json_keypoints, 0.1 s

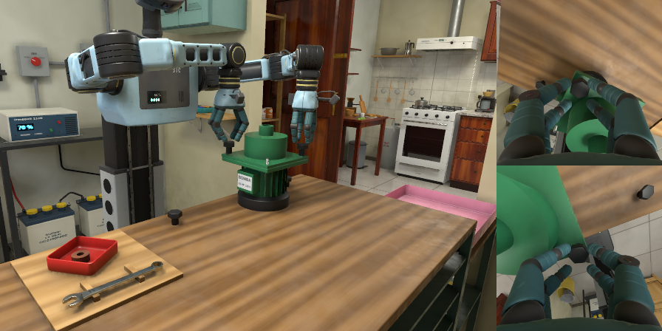R 385 18 1078, 0 0 -100, -42 -91 0, 22, tips 19 -19 131, 19 19 131, -19 19 131, -19 -19 131. L 546 159 1079, 0 0 -100, 35 -94 0, 22, tips 19 19 131, 19 -19 131, -19 -19 131, -19 19 131. Base. Camera 1072 -701 1253, -63 74 -25, 76 65 3
{"right": {"points": [384.6, 17.1, 1198.4, 393.6, 36.6, 1078.5, 375.9, -1.5, 1078.3], "thumb": [18.7, -19.3, 131.0], "index": [18.6, 19.0, 131.1], "middle": [-18.6, 19.5, 131.1], "ring": [-18.6, -19.4, 131.0]}, "left": {"points": [546.1, 159.1, 1199.0, 553.2, 138.8, 1079.1, 538.3, 178.4, 1079.0], "thumb": [18.7, 19.3, 131.0], "index": [18.6, -19.2, 131.1], "middle": [-18.6, -19.5, 130.8], "ring": [-18.6, 19.2, 131.5]}, "base": [0.0, 0.0, 0.000]}

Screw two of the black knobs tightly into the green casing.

{"right": {"points": [384.4, 17.5, 1198.9, 379.0, 38.4, 1079.0, 391.1, -2.1, 1078.8], "thumb": [18.2, -19.6, 131.1], "index": [18.6, 18.8, 131.1], "middle": [-18.6, 19.1, 131.0], "ring": [-18.6, -19.7, 131.3]}, "left": {"points": [545.2, 159.7, 1199.3, 563.8, 149.3, 1079.3, 526.6, 168.9, 1079.3], "thumb": [18.6, 19.1, 130.9], "index": [18.6, -19.8, 131.4], "middle": [-18.6, -20.0, 131.1], "ring": [-18.6, 19.6, 131.7]}}
